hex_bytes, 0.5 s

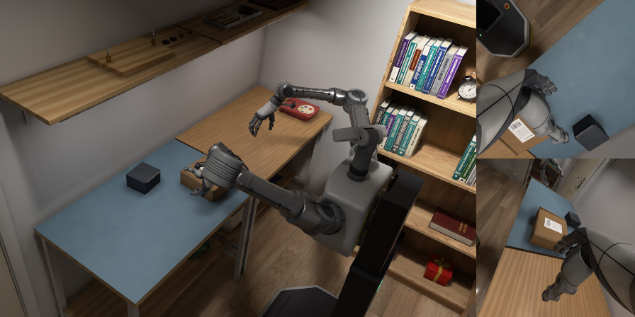R 247 1181 1807, 0 100 -1, -84 -1 -54, 91, tips 10 -2 134, 25 105 136, 7 105 136, -11 105 131. L -79 1170 1361, -70 50 51, -40 -87 30, 91, tips 10 3 134, 25 -104 135, 7 -104 135, -12 -105 132. Base. Camera 2161, 6 60 80, 99 -10 0

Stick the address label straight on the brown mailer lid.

done
